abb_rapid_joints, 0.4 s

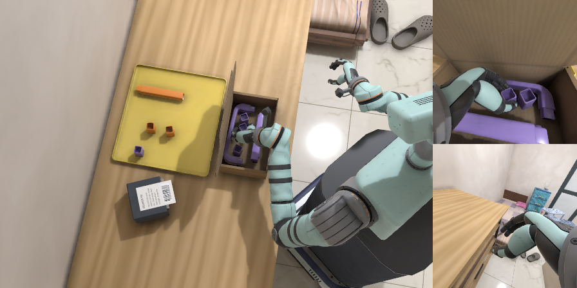R joints 8 20 -39 136 9 -120 136, 391 -150 931, 51 24 -83, 61 -78 15, 33, tips 13 16 104, 18 62 105, 4 62 105. L joints 12 15 -29 108 15 -102 151, 464 162 821, 49 -37 -79, -34 -92 22, 29, tips 13 -19 104, 18 -60 105, 4 -61 105. Torso joints 291. Base. Camera 39 591 2567, 24 -18 -95, -64 -76 -2
T_ROB_R: MoveAbsJ [7.6,19.7,-38.9,135.7,8.5,-119.5,135.7], vmax, fine, tool0;
T_ROB_R: g_MoveTo 33.0;
T_ROB_R: Set_thumb [12.8,16.5,104.4];
T_ROB_R: Set_index [17.7,62.0,105.2];
T_ROB_R: Set_middle [3.6,62.1,105.5];
T_ROB_L: MoveAbsJ [12.1,15.0,-28.7,108.3,15.1,-102.2,150.6], vmax, fine, tool0;
T_ROB_L: g_MoveTo 28.9;
T_ROB_L: Set_thumb [13.3,-18.9,104.3];
T_ROB_L: Set_index [17.9,-60.3,104.9];
T_ROB_L: Set_middle [3.6,-60.6,105.3];
Set_torso [291.2];
Set_base [0.0,0.0,0.0];

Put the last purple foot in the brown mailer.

T_ROB_R: g_MoveTo 33.2;
T_ROB_R: Set_thumb [13.0,16.1,104.5];
T_ROB_L: MoveAbsJ [12.1,14.5,-28.1,109.3,15.6,-103.6,150.2], vmax, fine, tool0;
T_ROB_L: g_MoveTo 32.2;
T_ROB_L: Set_thumb [13.4,-16.9,104.3];
T_ROB_L: Set_index [18.0,-62.1,105.0];
T_ROB_L: Set_middle [3.6,-62.3,105.3];
Set_base [0.0,0.1,0.0];
